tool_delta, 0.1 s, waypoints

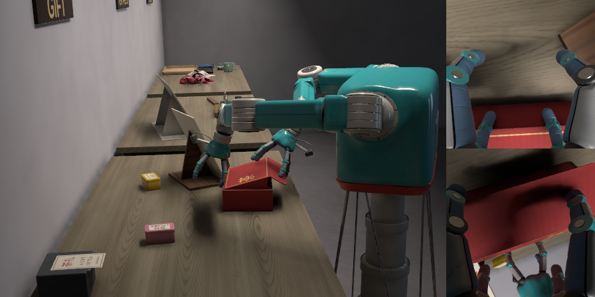R 134 555 1846, -55 82 -17, -69 -56 -45, 126, tips 0 -81 119, 73 0 123, 0 73 123, -73 0 123. L -60 586 1858, -31 95 4, -58 -23 78, 108, tips 0 61 123, 62 0 124, 0 -60 123, -53 0 125. Base. Camera 665, -1 26 97, 100 3 0

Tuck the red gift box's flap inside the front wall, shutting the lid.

R490522497502511497495t500521508i499500500m500499500r500500500 L494496501501499503503t500500500i500500500m500497499r482500496 B500500500
